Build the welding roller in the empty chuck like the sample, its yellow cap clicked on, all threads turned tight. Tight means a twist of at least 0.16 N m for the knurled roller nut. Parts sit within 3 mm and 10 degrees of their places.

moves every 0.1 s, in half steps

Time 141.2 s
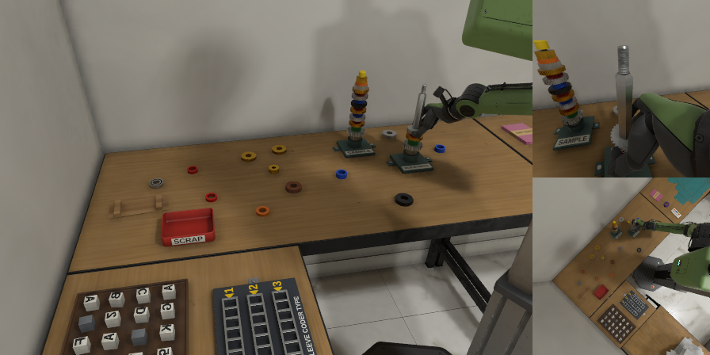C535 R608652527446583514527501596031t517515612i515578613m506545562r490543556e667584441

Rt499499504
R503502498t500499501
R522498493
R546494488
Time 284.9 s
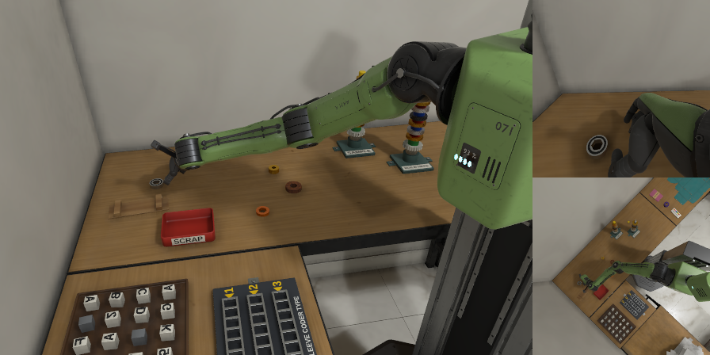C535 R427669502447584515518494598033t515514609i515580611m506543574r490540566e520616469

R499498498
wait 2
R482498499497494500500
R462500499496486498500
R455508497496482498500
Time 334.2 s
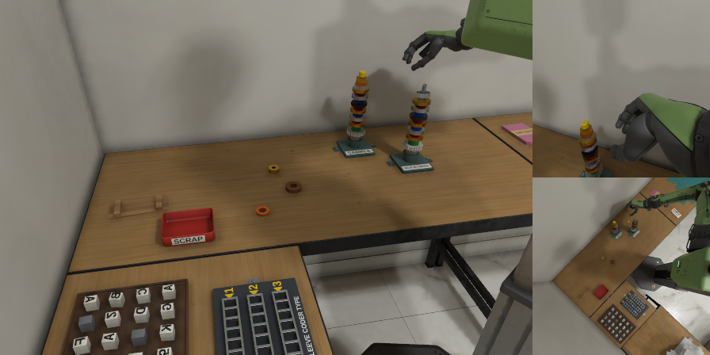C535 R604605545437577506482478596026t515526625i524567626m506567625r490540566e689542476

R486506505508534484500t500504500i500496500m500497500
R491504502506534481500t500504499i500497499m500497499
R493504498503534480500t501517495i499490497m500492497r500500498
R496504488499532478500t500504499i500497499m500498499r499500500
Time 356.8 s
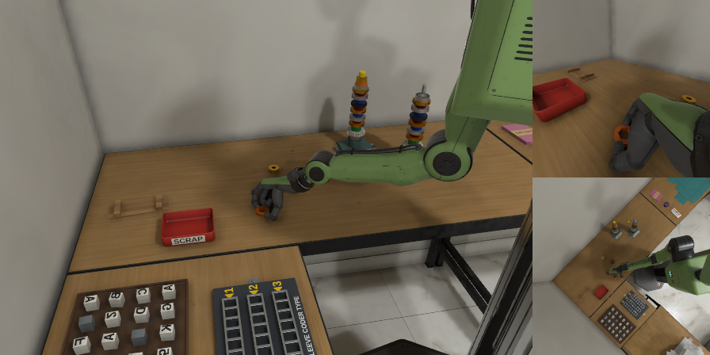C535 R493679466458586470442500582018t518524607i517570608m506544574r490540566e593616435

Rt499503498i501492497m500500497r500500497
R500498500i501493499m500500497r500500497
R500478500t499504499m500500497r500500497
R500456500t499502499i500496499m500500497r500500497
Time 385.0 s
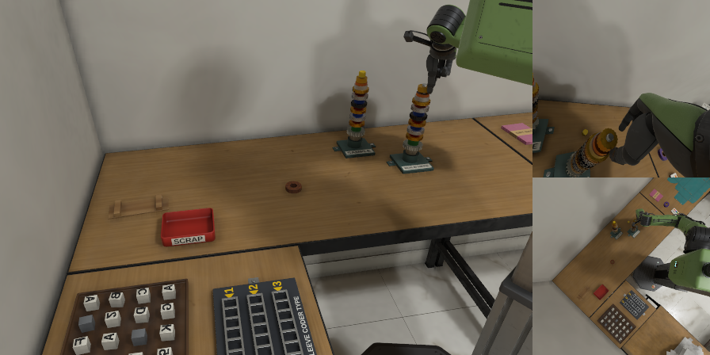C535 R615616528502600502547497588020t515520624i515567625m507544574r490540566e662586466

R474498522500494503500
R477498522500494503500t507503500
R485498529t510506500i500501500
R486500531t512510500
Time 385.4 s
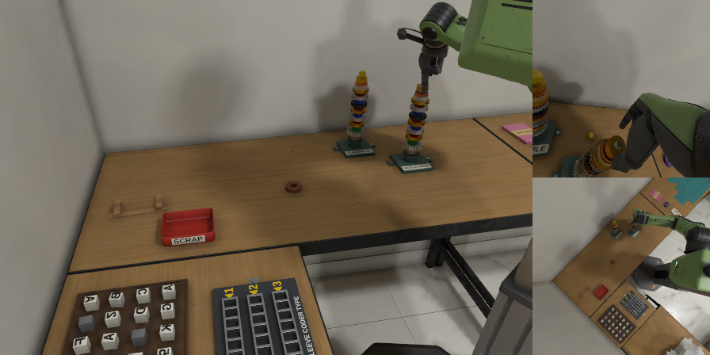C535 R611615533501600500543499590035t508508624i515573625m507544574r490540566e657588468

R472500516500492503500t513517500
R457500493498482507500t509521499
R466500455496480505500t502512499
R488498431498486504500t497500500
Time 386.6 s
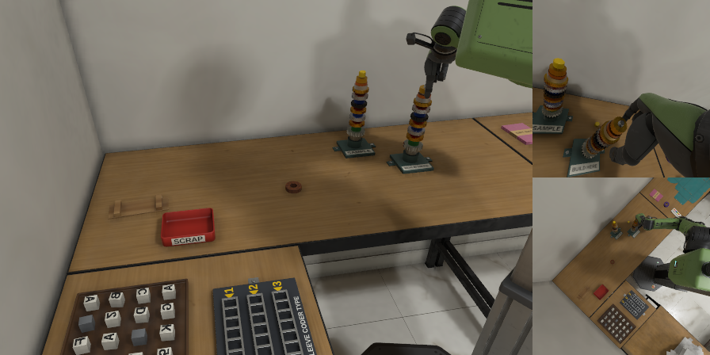C535 R610615519499600499536501593031t515520624i515589626m507544574r490540566e665587460

R533500540505520494500i500480498
R509500566504514495500i500499500
R487500560499504498500i500506500
R475500536498496501500i500507501
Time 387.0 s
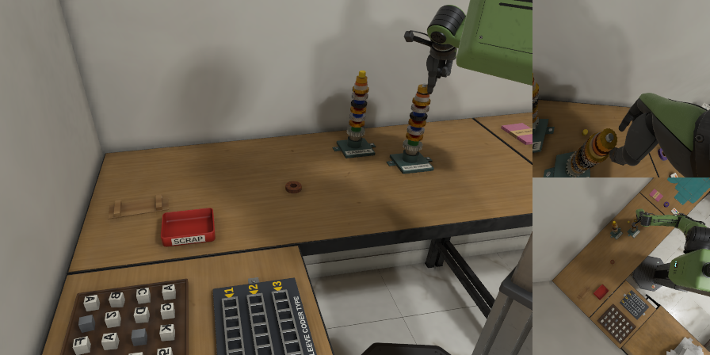C535 R615616528502600502547497588020t514520624i515567625m507544574r490540566e663586466

R474498522500494503500
R477498522500494503500t507503500
R485500529t510506501
R487500532t512511501
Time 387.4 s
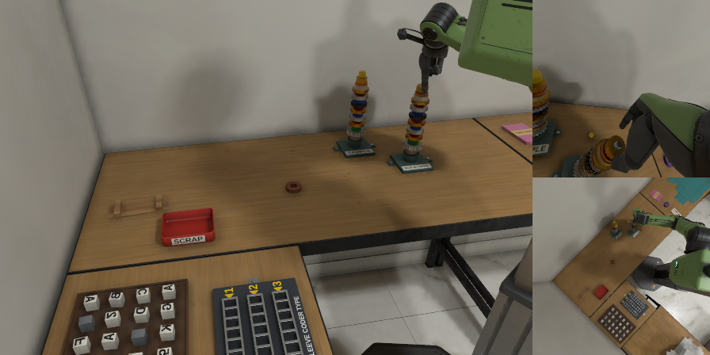C535 R611616532501600500543499590033t507510624i515573626m507544574r490540566e657588468

R472500516500492503500t512516500
R457500493496482505500t508521499
R467500457496480505500t501511499
R489498433498486504500t497499500
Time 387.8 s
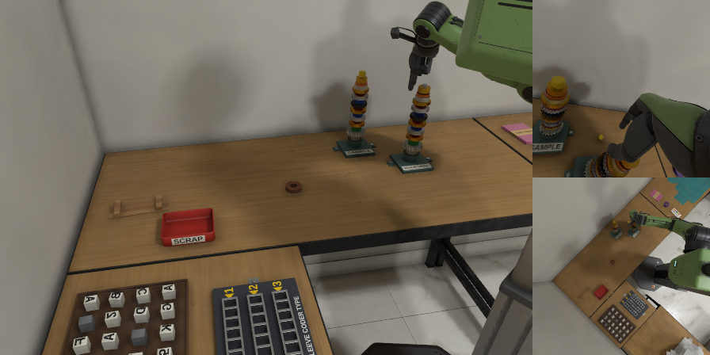C535 R604616532498600498534502594018t520525624i515573626m507544574r490540566e653590467

R511500439500498503500t495495500
R524500462500506500500
R526502478500506497500
R523504478499506498500
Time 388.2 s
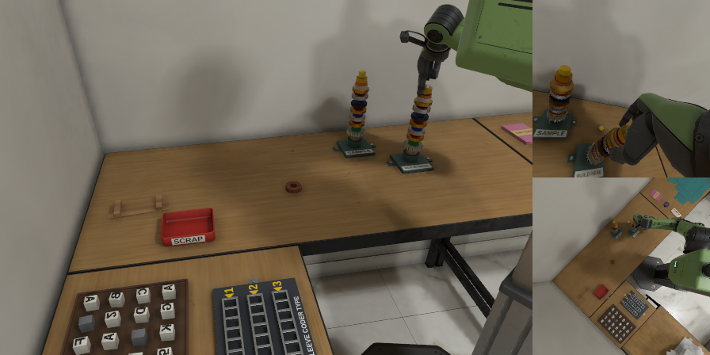C535 R606615523498600499534501594025t515521624i517578626m507544574r490540566e660589462

R520504470499504498500i498494499
R520502467i498490498
R537502482501512494500i498482498
R549502505502522493500i499476498
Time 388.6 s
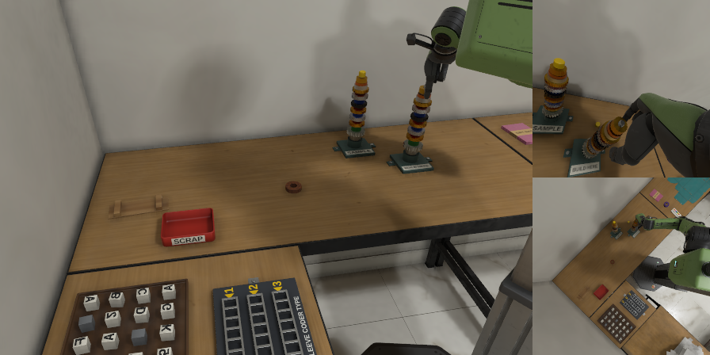C535 R610616519498600500535501593031t515520624i515589625m507544574r490540566e665587460

R533500540505520494500i501481498
R509500566504514495500i500499500
R486500558499504498500i500505501
R475500536498496501500i500507501
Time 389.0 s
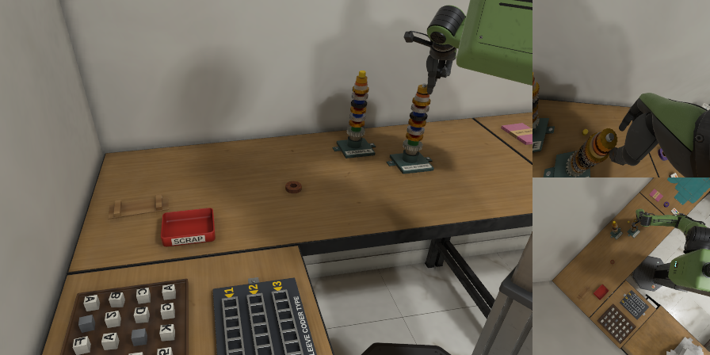C535 R615616529502600501547498588022t514520624i515569624m507544574r490540566e662586466

R475498524500494503500i500504501
R478496524500494503500t506503501
R485498529501498502500t509507501
R486500531501498502500t511511500
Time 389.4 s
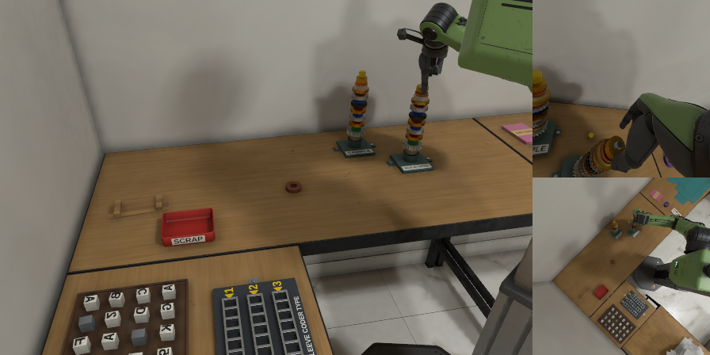C535 R611616533501600500543499590035t508508625i515573625m507544574r490540566e657588468

R472502516498490504500t512517499
R458500497496482505500t508522498
R469500489498486504500t502512498
Rt497499500
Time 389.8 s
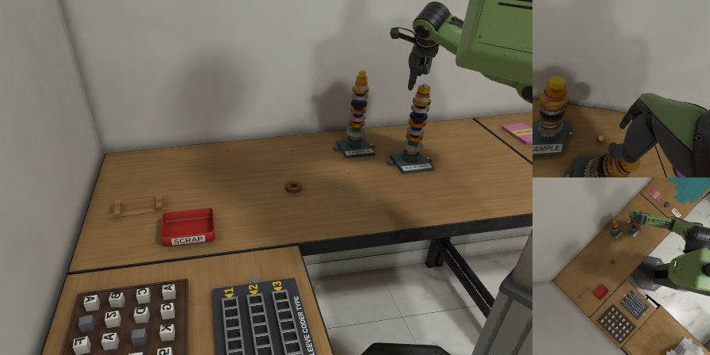C535 R604616534499600499535502594017t520526623i515573625m507544574r490540566e653590468

Rt495494501
hold
hold
hold
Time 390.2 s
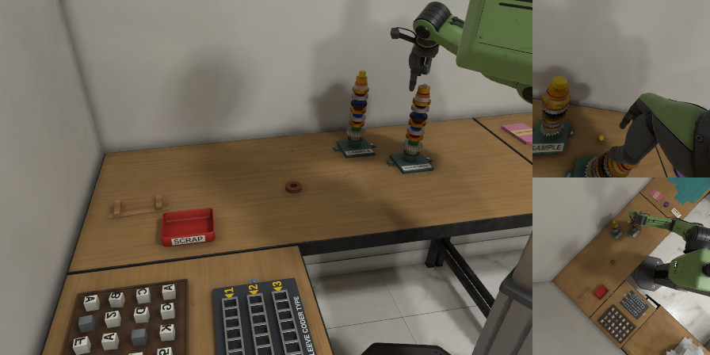C535 R604616534498600499535502594023t515521624i515573625m507544574r490540566e653590468

R499500466498496501500
R500500437498492501500
R514500442498498501500
R525500464500506500500
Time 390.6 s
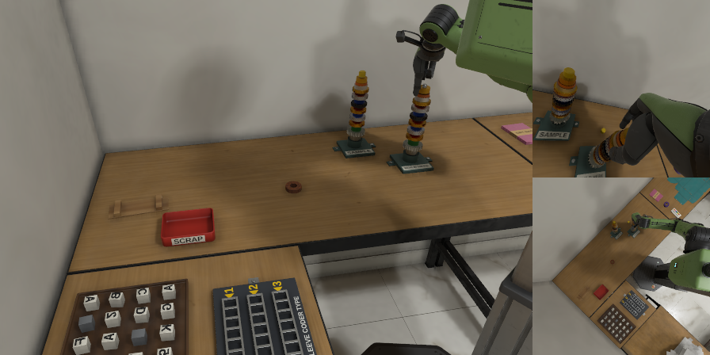C535 R605616524498600498532502595023t515521624i515574625m507544574r490540566e657590463

R525500476500508497500
R523502478
R520502470499502498500i498493499
R520502467i498489499
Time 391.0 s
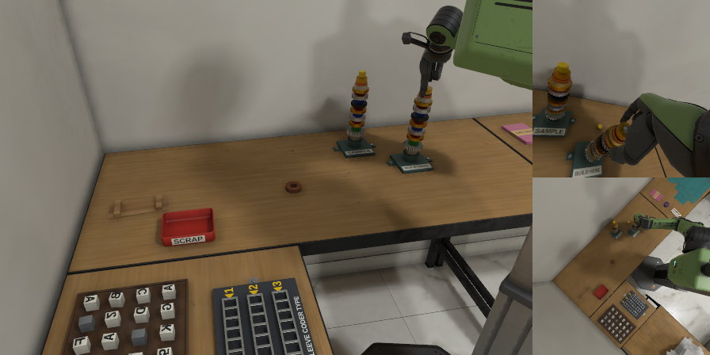C535 R608616521498600499534501594030t515521624i517587626m507544574r490540566e662589461

R537502482500512497500i498482499
R548502507502522493500i499475499
R533500540505520494500i501480498
R509500566504514495500i500499500
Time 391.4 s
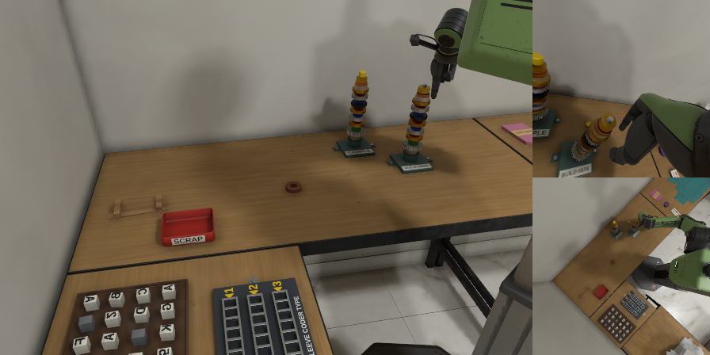C535 R616616522501600502544498590020t515520624i515567625m507544574r490540566e667585462

R487500560499504498500i500506501
R475500539498496501500
R474498522500494503500i500504500
R478496521500494503500t507504500
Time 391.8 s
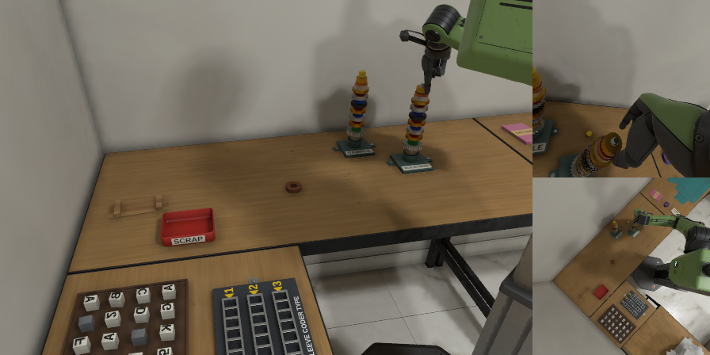C535 R612616531501600501544499590028t508515624i515572625m507544574r490540566e659587467

R485498529t510507500i500501500
R487500532t511511500
R472500516500492503500t512517500
R456500491496482505500t508522499
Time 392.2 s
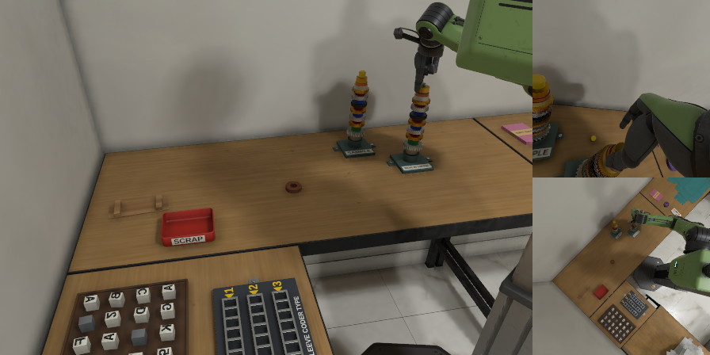C535 R608616535500600500541500591028t518515625i515573625m507544574r490540566e655588469

R466500455496482505500t502512499
R489498433498488504500t497499500
R513500440t495495500
R525500464502504499500t496494500
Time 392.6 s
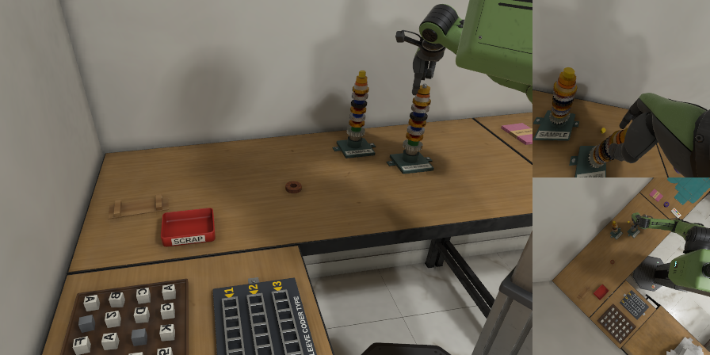C535 R604616524498600498532502595020t517523624i515574626m507544574r490540566e657590463

R526502478502508499500t498497500
R523504478499506498500
R520502470i498493499
R517502467i498488499
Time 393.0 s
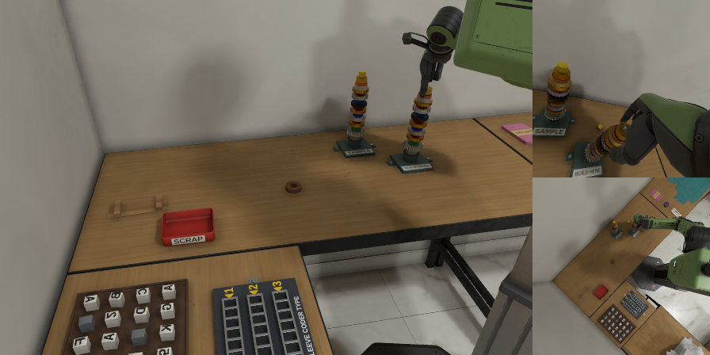C535 R607616522498600500534501594029t515520624i517585626m507544574r490540566e662589461

R534502482499512496500i498482499
R548502507502522493500i500475498
R533500540505520494500i502481498
R509500566504514495500i501499500
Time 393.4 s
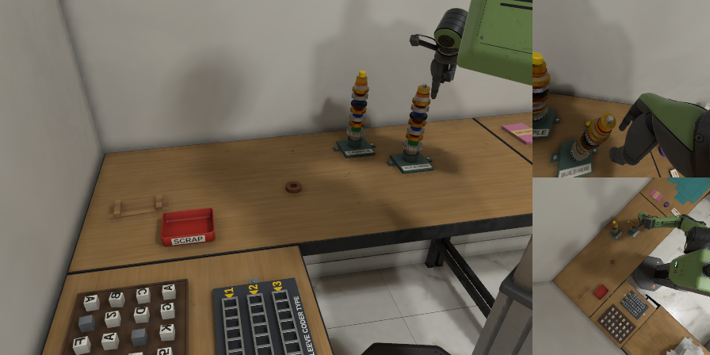C535 R616616522501600502545498590020t515520624i515566624m507544574r490540566e666586462

R487500560500504500500i500506501
R473500538498496501500i500507501
R474498522500492503500
R478498524t507503500
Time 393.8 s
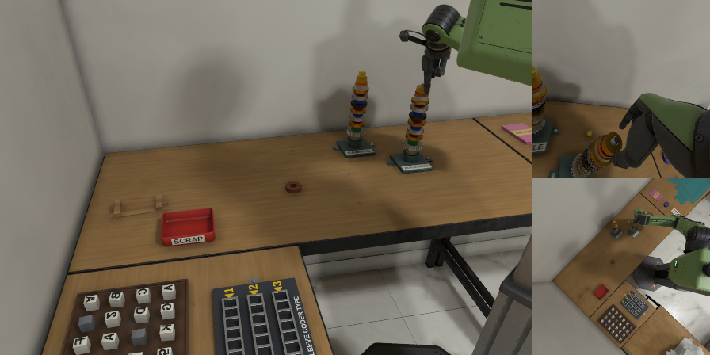C535 R612616531501600501544499590028t508515624i515572625m507544574r490540566e660587467

R485500529t509507500i500501500
R486500531500498500500t511511500
R472500516500490503500t511517500
R458500491496482505500t507521499
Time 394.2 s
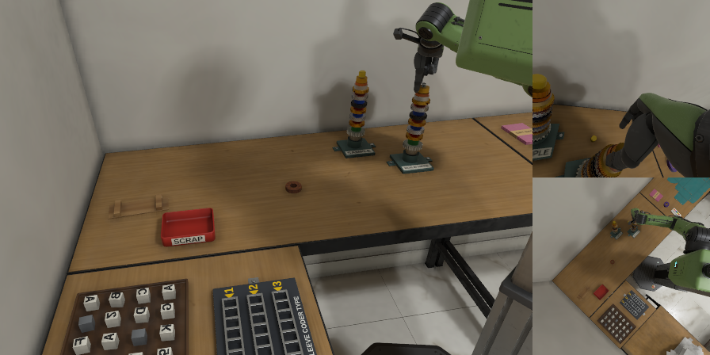C535 R609616535501600500542500591033t516510625i515573625m507544574r490540566e655588469

R468500454496482505500t501511499
R488498431498488504500t497499500
R513500440498498501500t496495500
R525500464500504500500t496495500
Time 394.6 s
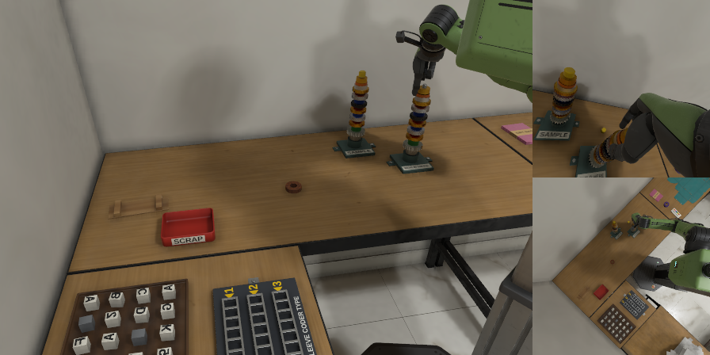C535 R604616524497600498532502595020t517523624i516574625m507544574r490540566e657591463

R526502478500506497500t498497500
R523504478499506498500i498498500
R520502470499504498500i498494500
R520502467i498489499
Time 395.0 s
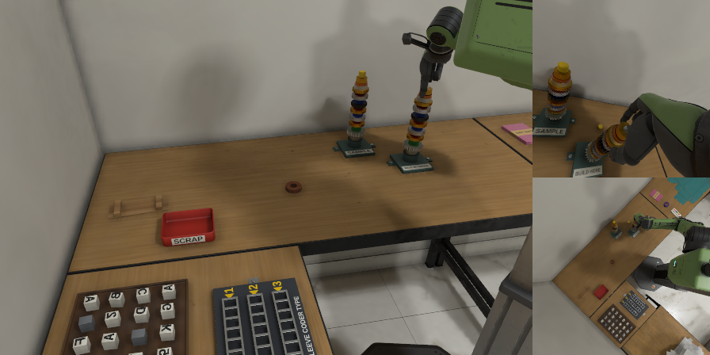C535 R608616521498600499534501594030t515520624i517587626m507544574r490540566e662589460

R535504483499512496500i498482499
R546502508502522493500i499475499
R531500541505520494500i501480498
R509500566504514495500i500499500
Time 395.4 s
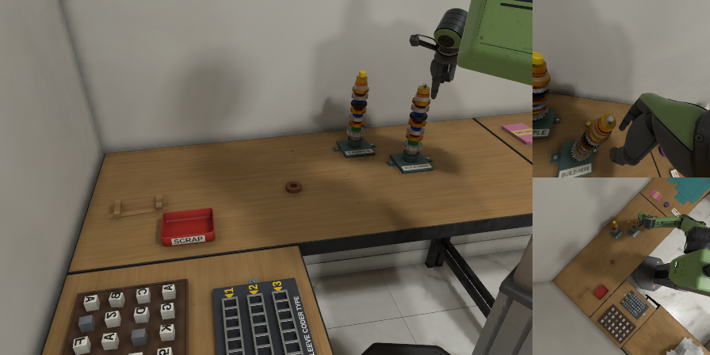C535 R616616522501600502544498590020t515520624i515567625m507544574r490540566e666586462

R488502557500504500500i500506500
R475500536498496501500i500508501
R474498522500492503500
R478496524t506503501
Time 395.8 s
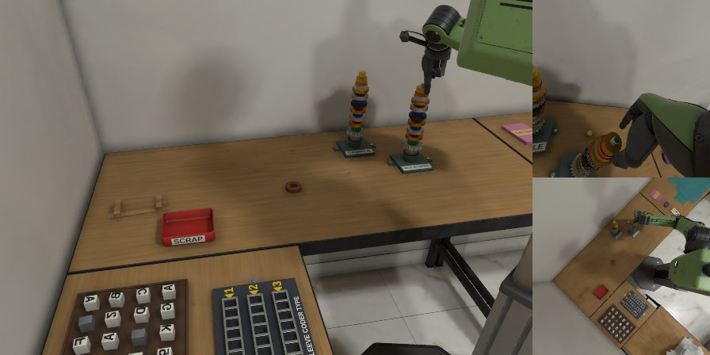C535 R612617531501600501544499590028t508515624i515573625m507544574r490540566e660587467

R485498529t509507501
R486500531500498500500t511511500
R471500515498490504500t512517500
R458500491496482505500t508521498
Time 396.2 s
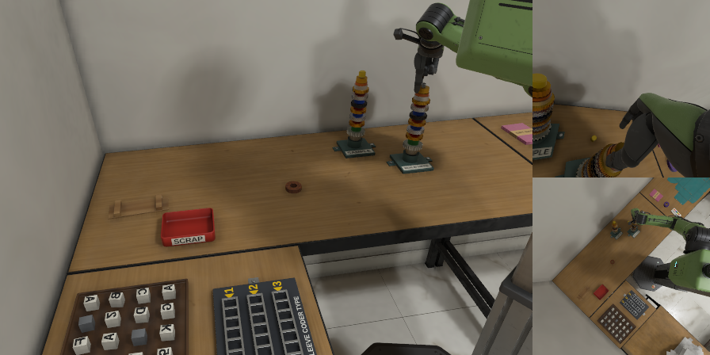C535 R609616535500600500542500591034t516510625i515573625m507544574r490540566e655589468

R467500457496482505500t501511499
R489498433498488504500t497499500
R513500440498496501500t495495501
R525500464500504500500
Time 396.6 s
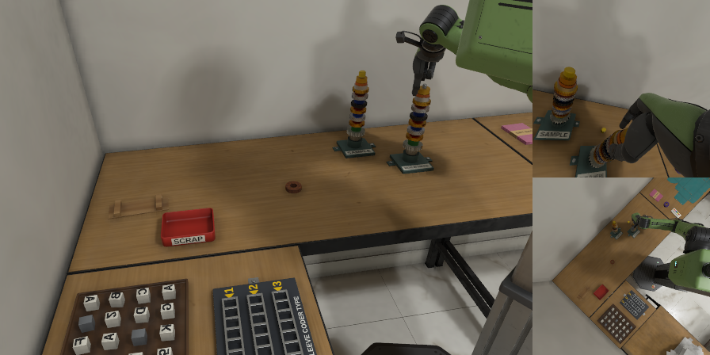C535 R604616524498600498532502595021t517523624i515574625m507544574r490540566e657591462

R526502478500508497500t498497500
R523504478
R520504470i498494500
R520502467i498489499
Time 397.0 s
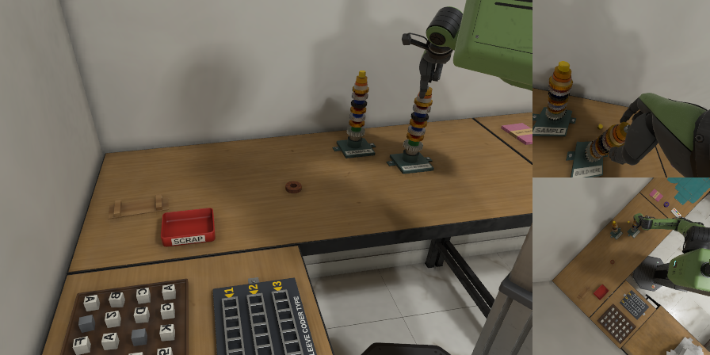C535 R608616521498600499534502594030t515520624i517587626m507544574r490540566e662589460

R537502482500512497500i498482499
R548502504504522495500i499475498
R534500522504518495500i501479497
R511500532502510496500i500498500
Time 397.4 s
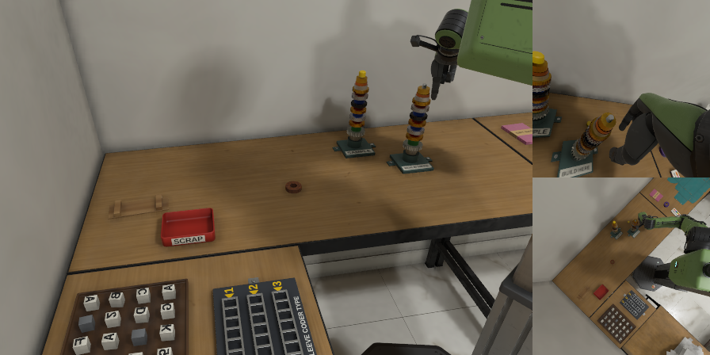C535 R615617520500600501543499590021t515520624i515569625m507544574r490540566e667585461

R501500524i500506501
R500500510500502500500
Ri500505501
hold
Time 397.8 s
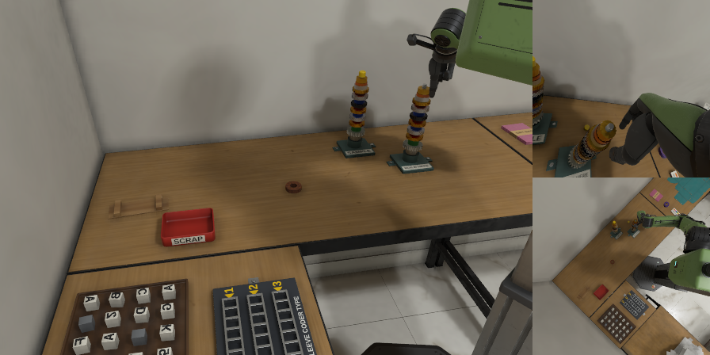C535 R616617524502600501545498589023t515520624i515572625m507544574r490540566e666586463

Ri500501500
R500500513500502500500
R500498530502504499500
R491498534500502500500
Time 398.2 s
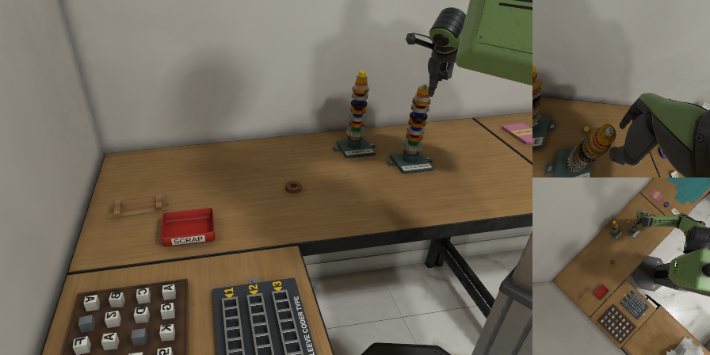C535 R616617527502600502547497588023t515520624i515573625m507544574r490540566e665586465

R479500528498496501500
R472500523498492501500
R475498524500494503500t504502500
R481498527t508505500
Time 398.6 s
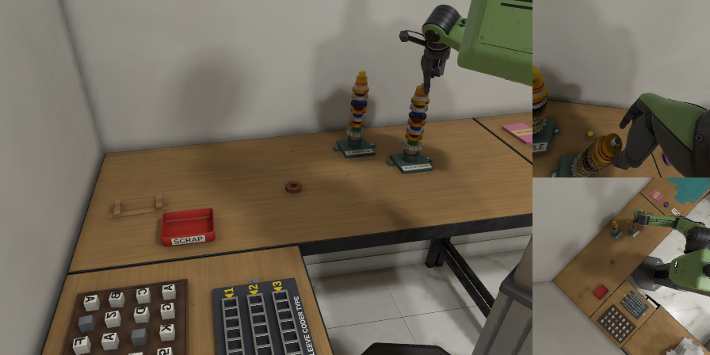C535 R612617531501600501543499590031t507513624i515573625m507544574r490540566e659588467

R487500532t511509500
R477500522500494503500t513515500
R460500503498484504500t511520499
R463502471495480504500t505518498
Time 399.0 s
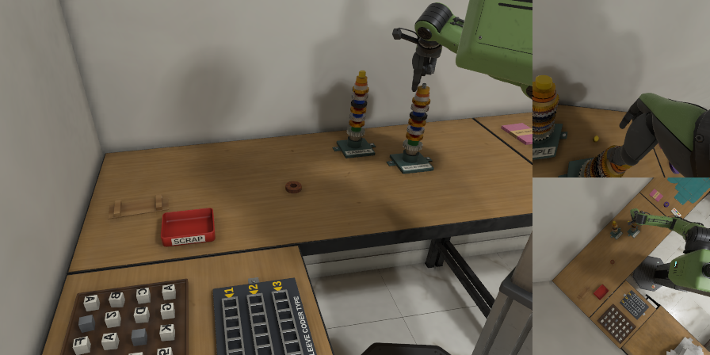C535 R606617535499600500538501592022t519521624i515573625m507544574r490540566e654589468

R480500437496484505500t498502500
R503498435t495496501
R522498456500502500500t495494501
R528502474500506497500
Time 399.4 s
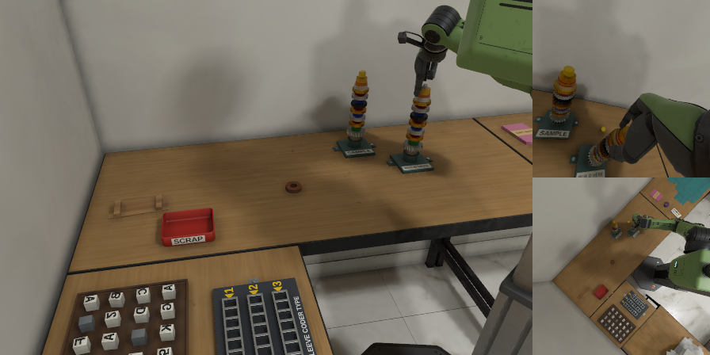C535 R605616523498600499532502595022t516522624i515574625m507544574r490540566e658590462

R524504479499506498500
R521504474i498496500
R516502465i498491500
R529502473499508498500i498486499
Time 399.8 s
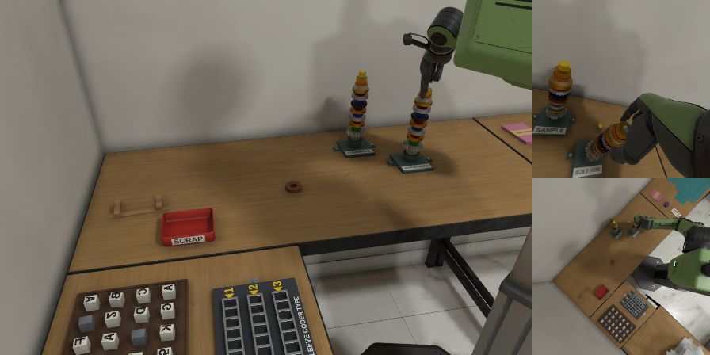C535 R607616521498600499534501594029t515521624i517587626m507544574r490540566e663589460

R551504494502520493500i498478499
R548504524504524492500i498473498
R522498556504518495500i500489498
R493500563i500502500
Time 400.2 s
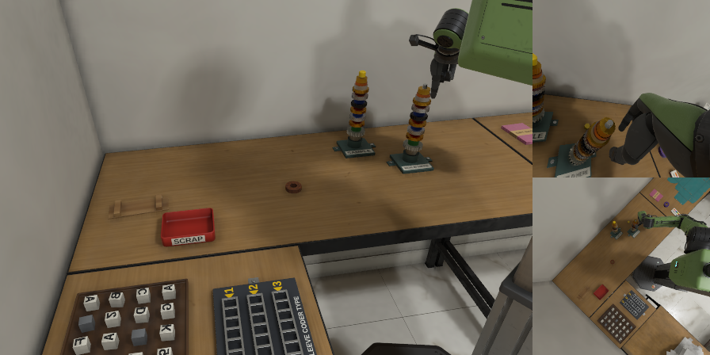C535 R616617524502600502546498589019t515521624i515566624m507544574r490540566e666586463

R475500546498498501500i500507501
R473500528500494503500
R478496521500494503500
R482498526t509504500
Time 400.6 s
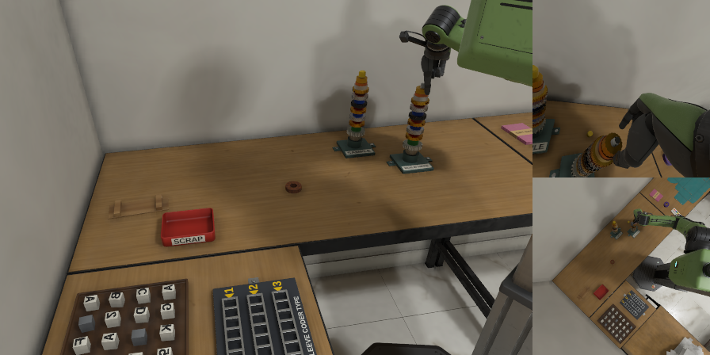C535 R612617531501600500543499590027t506516624i515573625m507544574r490540566e659588467

R485498534t513506500
R472498523500494503500t517509501
R451498505499484506500t522514501
R449496479499482508500t526518501
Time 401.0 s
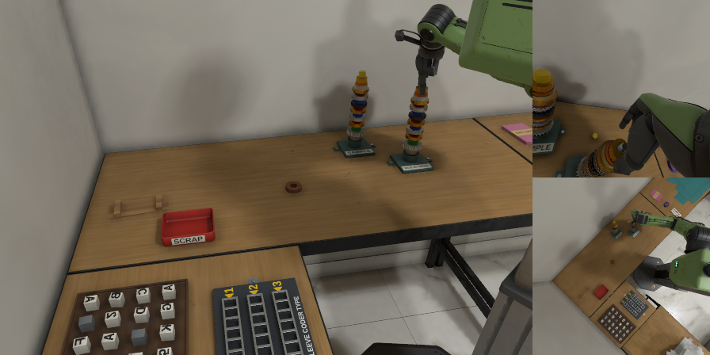C535 R609617533501600499539501592035t503508623i515573625m507544574r490540566e655589467

R474500449496486505500t514516498
R506500438t497501500
R527498452500504500500t491496500
R530500470502508499500t491494501
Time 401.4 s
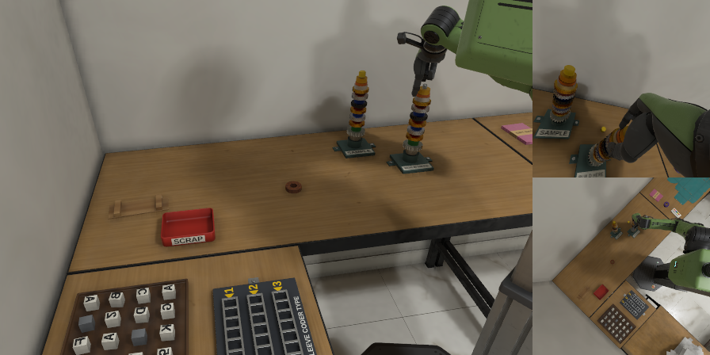C535 R604617524498600498532502595018t522525624i516573625m507544574r490540566e658590462

R524502479500506497500i499500500
R521504474498504497500i498497499
R522504466
R538504474500510497500i496493499
